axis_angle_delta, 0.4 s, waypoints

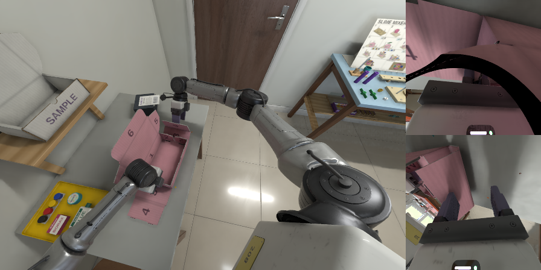R 586 -297 81, -24 47 -85, 38 -76 -52, 65. L 446 -13 16, 1 -1 -100, 45 -89 2, 3. Base. Camera 205 -51 640, 34 -39 -85, -75 -66 0

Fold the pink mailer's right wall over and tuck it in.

right position: -3.2 6.3 0.9; rotation: 0.50 -0.69 -0.52 0.2; gripper: 8.0
left position: -0.1 -0.1 -0.5; rotation: 0.87 0.29 -0.40 0.8; gripper: 0.0
base: 0.0 0.0 0.0
